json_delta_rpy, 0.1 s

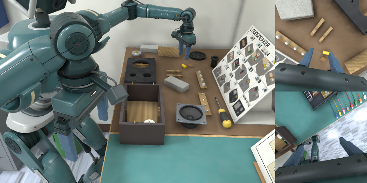R 382 -313 309, 0 0 -100, 0 -100 0, 110. L 401 545 100, 0 0 -100, -73 68 -1, 48. Base. Camera 606 -600 656, -31 76 -57, 93 38 0

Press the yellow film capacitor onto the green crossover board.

{"left": {"position": {"x": 0.5, "y": 17.6, "z": -5.4}, "rotation": {"roll": 0.3, "pitch": 0.1, "yaw": -0.8}}}
